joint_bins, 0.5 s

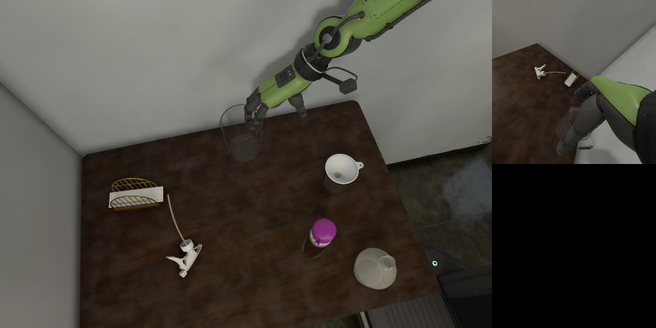R joints -53 120 82 8 120, 521 -510 281, 0 0 -100, 100 0 0, 96, tips 15 -12 123, 21 106 124, 4 106 125, -13 107 122. Torso joints 805. Camera 644 -120 898, -5 -43 -90, -98 20 -5

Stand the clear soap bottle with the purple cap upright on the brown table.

141 106 145 124 130 234 128 135 129 128 121 129 128 123 128 128 122 128 128
